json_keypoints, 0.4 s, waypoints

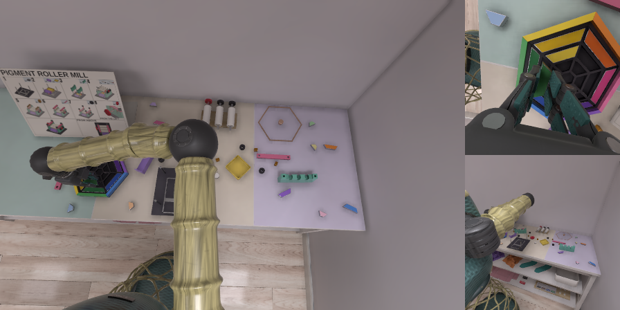R 496 340 73, 0 -1 -100, 100 9 0, 18. Base. Camera 367 -207 1000, 36 2 -93, 19 -98 5
{"arm": {"points": [496.4, 341.2, 192.6, 477.0, 338.8, 72.7, 514.8, 342.2, 72.5]}, "base": [0.0, 0.0, 0.000]}

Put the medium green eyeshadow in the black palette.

{"arm": {"points": [496.3, 340.9, 175.0, 483.0, 339.2, 54.9, 511.0, 343.4, 55.1]}}
